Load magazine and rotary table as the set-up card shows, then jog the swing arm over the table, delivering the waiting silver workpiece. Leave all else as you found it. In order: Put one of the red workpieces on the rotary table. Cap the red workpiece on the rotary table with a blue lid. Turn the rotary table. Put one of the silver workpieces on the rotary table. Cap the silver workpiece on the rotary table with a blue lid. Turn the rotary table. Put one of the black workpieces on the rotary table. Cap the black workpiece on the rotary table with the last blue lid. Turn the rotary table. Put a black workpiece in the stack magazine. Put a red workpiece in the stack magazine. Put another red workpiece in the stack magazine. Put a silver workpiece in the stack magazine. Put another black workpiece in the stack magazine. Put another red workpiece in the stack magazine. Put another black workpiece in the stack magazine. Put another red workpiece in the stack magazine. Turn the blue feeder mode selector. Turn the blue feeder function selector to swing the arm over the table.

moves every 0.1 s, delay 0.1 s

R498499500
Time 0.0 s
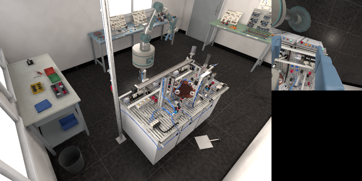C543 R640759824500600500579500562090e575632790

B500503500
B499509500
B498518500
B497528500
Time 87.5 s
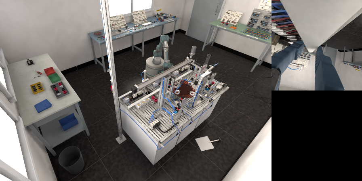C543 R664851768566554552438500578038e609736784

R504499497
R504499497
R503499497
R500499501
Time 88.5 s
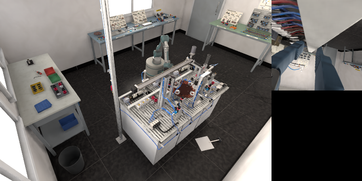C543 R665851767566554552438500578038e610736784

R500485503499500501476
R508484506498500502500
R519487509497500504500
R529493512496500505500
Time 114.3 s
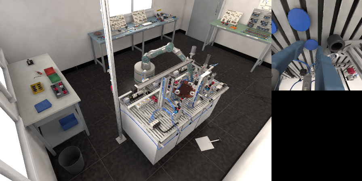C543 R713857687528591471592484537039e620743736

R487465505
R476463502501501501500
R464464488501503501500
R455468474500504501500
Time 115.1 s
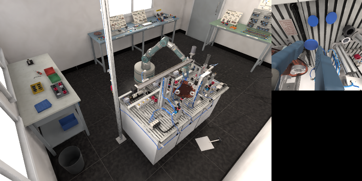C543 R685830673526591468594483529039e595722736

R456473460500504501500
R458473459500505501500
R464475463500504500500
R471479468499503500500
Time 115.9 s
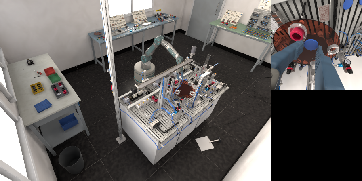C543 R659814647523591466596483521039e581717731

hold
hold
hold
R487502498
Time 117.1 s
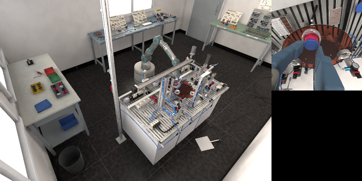C543 R648821644523591466596483520039e577716729

R499507501
R499510501
R500513501
hold
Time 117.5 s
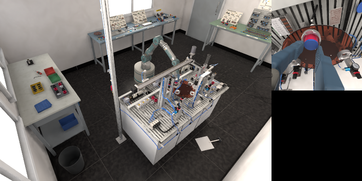C543 R648822644523591466596483520039e578717729

hold
hold
R499506500
R499501500500500500534
R499499500
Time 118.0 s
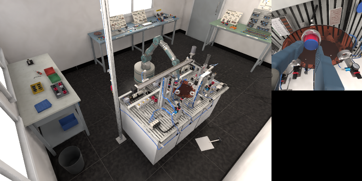C543 R648822644523591466596483520039e578717729

hold
hold
hold
hold
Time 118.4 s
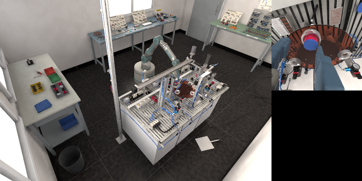C543 R648822644523591466596483520073e578716729

R500498502
R504497503500499499500
R508495504499497499500
R508498505499492499500
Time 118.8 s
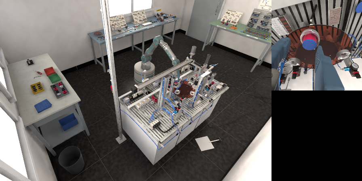C543 R650821645525591466596482522073e578716730

R505503506498486499500
R503507507498483498500
R504506508498483498500
R503505506498487498500
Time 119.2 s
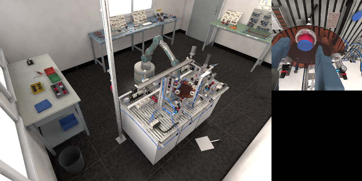C543 R652824647534589470588482544073e577716729

R502506504499492499500
R500508502
R500510502
R500510502
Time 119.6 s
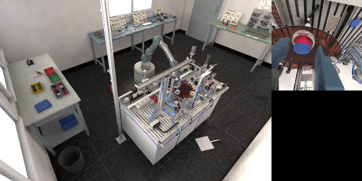C543 R653827648536589471584481550073e578717728

R501508502
R505504504499501499500
R511500506499502499500
R519500509498504498500
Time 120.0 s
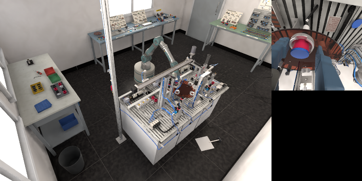C543 R655830649536588470585482549076e579718728

R527499510497507497500
R535499509496508497500
R538499506495508497500
R538499503494508497500
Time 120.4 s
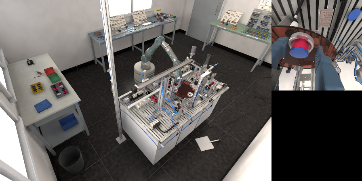C543 R666830653533586461590483539076e586719730

R537498499494508497500
R536498495495507497500
R535497493495507497500
R530497491495506497500
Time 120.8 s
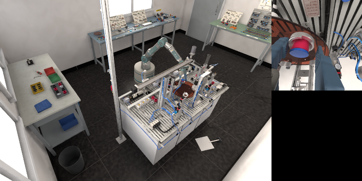C543 R681829652529582451595484528075e596725730

R524498491496504497500
R516498493497503498500
R510498494
R506498497498500498500
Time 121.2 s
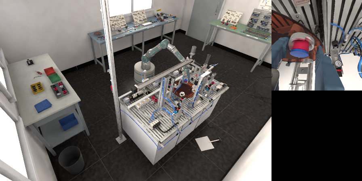C543 R688829649526580446596484523075e602729729

R502497499
R499494504
R496490509
R495484519
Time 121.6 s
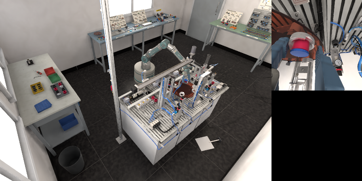C543 R688828650527579445596483524074e600728730

R495481527
R495480531501500500500
R494483528
R495487522
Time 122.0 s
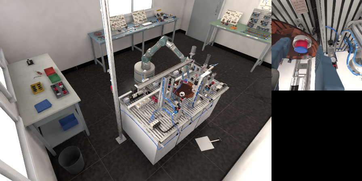C543 R686820662528579446596483524073e595721738

R496491515
R498494508
hold
hold
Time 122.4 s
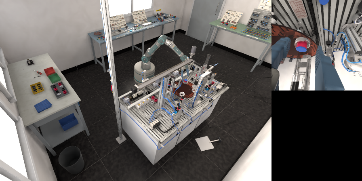C543 R685818666528579446596483524073e594720740

R506504507497497500478
R514509515494493501500
R524515523492490501500
R530519528490487501500
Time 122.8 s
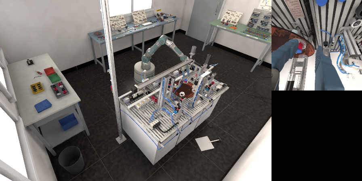C543 R691822672532576443593486534051e598721742

R535523534490483501500
R538525537490480500500
R539525538492479500500
R538525538494478501500
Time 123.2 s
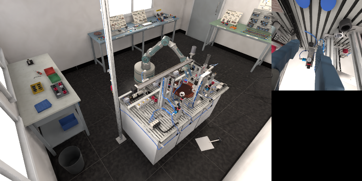C543 R708834687547568443580494559051e608728746

R533521534496480501500
R527518528497483501500
R519512520498488501500
R512507513500492501500
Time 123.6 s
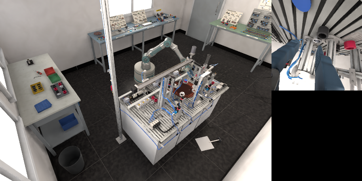C543 R721843700558567453562500578051e615734748

R506501507500495500500
R501499502
hold
hold
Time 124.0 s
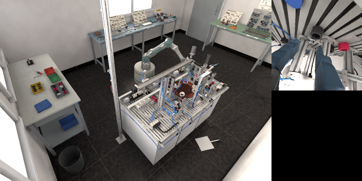C543 R722844702560567455560500580051e616734748

hold
R505507495
R511515491
R512518490
R511513491
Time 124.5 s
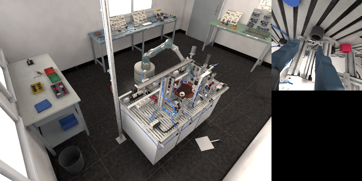C543 R725849699559567455560500580051e620740746

R509510493
R507508494
R505506494
R503504495
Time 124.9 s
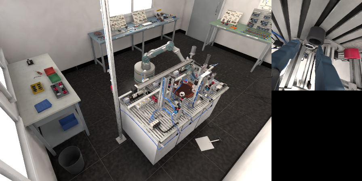C543 R729854696559567455560500580051e624745744

R502503496
R501502497
R500500498
hold
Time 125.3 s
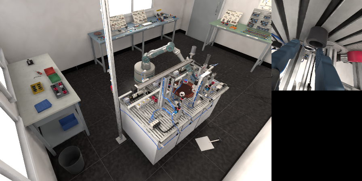C543 R731856694559567455560500580051e625747743

hold
R499499500500500500480
hold
hold
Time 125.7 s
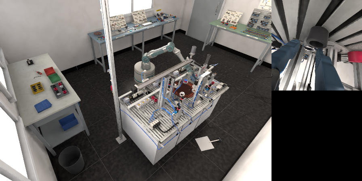C543 R731856694559567455560500580038e625747743

hold
hold
hold
R498489501
R497479502
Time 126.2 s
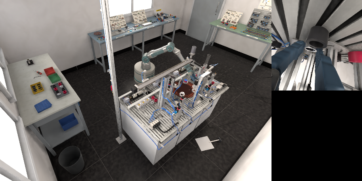C543 R731854694559567455560500580037e624746743

R493473505
R486472506500501500500
R471472500500504500500
R456473491500507499500
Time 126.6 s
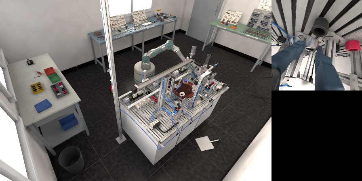C543 R725843695559567454562500579037e617737745

R445475480500510499500
R439478471500513500500
R438479466500514501500
R438480465500514501500
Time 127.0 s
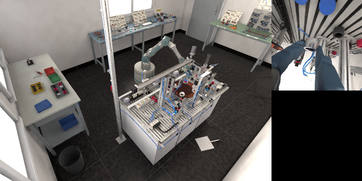C543 R701833684551566445574499567037e602724745

R439480463500514500500
R441480460499515500500
R443481457499515501500
R445482455500515501500
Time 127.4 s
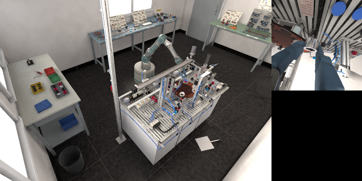C543 R673824665537566435587499548037e589717742

R447482452500515501500
R449482451500515501500
R455484455500514500500
R463486462500512500500
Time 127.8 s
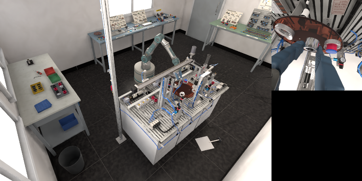C543 R655818647524567430595499532037e581714738

R472490472500509501500
R481493481500506501500
R490495491
hold
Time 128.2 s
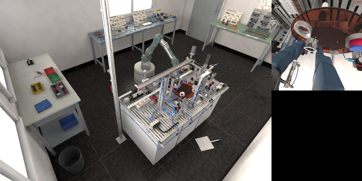C543 R647815638517567428597500523037e579714736

R499498500
R500499500
R498500499
R490504494
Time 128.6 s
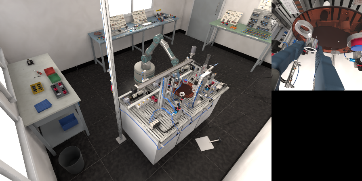C543 R646815637517567428597500523037e579714736

R482508488499500499500
R479512486
R482513489
R489512494
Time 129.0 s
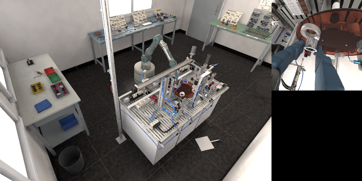C543 R639820632518567427597499523037e577715732

R496511499
R499509501
R500506501
R499503501
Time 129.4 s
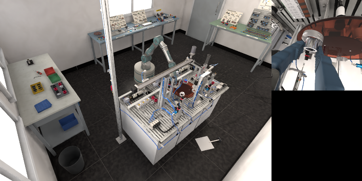C543 R638824631517566427597500523037e579716730

R500502501
hold
hold
R500499501
hold
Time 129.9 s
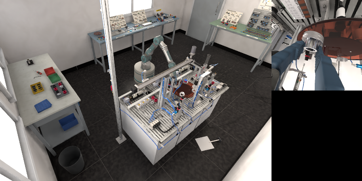C543 R638825631517566427597500523037e579717730

hold
hold
R499499501
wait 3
R500498501500500500510
hold
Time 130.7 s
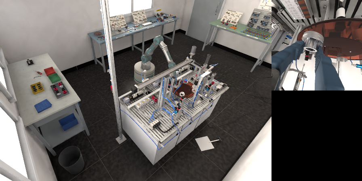C543 R638825631517567427597500523037e579716730

hold
hold
hold
hold
R499497501
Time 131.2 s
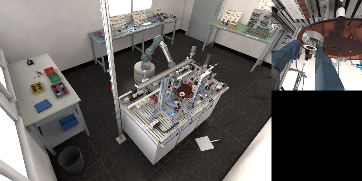C543 R638825632517567427597500523047e579716730

R499489504
R498480510500500500504
R499477522501498503500
R503482533504496507500
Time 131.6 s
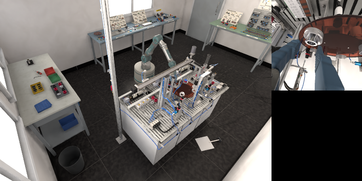C543 R638818636517567428597501524051e575713736

R516492538507493511500
R530502539510490514500
R537508539512487514500
R537509539512486512500
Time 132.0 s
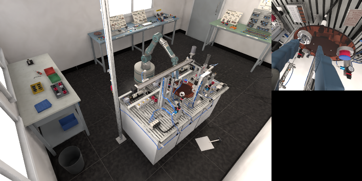C543 R649817653513578439591515539051e578712741

R534510538513485510500
R533511537513483508500
R533513536513482506500
R532515536513482504500
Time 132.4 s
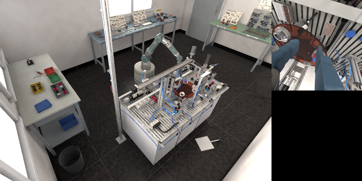C543 R665823671515590460575516565051e585715741

R532516535513481502500
R531517533512480501500
R531518532511480499500
R530520532511480497500
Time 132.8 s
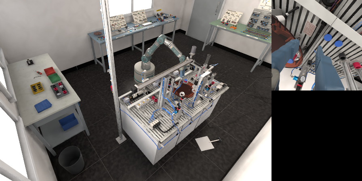C543 R678830683522595478555506583051e592719739

R529520532510480495500
R529520531509480493500
R528520530509481492500
R526519527507483491500
